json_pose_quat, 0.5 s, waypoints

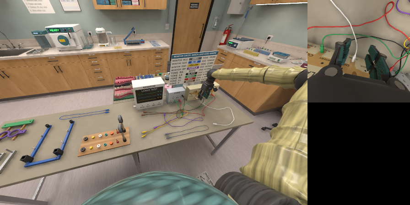R 727 -675 912, 3 0 -100, -3 100 0, 51. Base. Head -16 42. Camera 131 -23 1515, 71 -21 -67, -28 -96 0
{"arm": {"position": [0.727, -0.675, 0.912], "rotation": [0.017, -0.017, 1.000, -0.001], "gripper": 0.051}, "base": [0.000, 0.000, 0.000], "head": [-0.280, 0.732]}

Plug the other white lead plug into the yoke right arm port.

{"arm": {"position": [0.595, -0.685, 0.914], "rotation": [0.012, -0.285, 0.959, 0.004], "gripper": 0.058}, "base": [0.000, 0.000, 0.001], "head": [-0.278, 0.731]}
